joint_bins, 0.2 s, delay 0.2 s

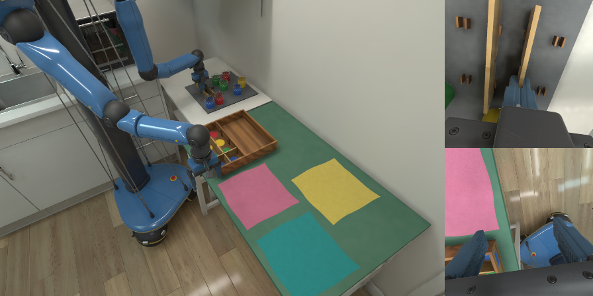R joints -7 35 60 0 -95 -143, 636 -151 162, 0 0 -100, -50 -87 0, 94. L joints 74 -6 95 0 -89 -105, 169 517 37, 0 0 -100, -52 -85 0, 4. Torso joints 774. Base. Camera 1019 -601 920, -39 58 -71, 87 49 -7

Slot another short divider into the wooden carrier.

128 128 128 128 128 128 255 128 127 141 128 116 128 0 128 128 128 128
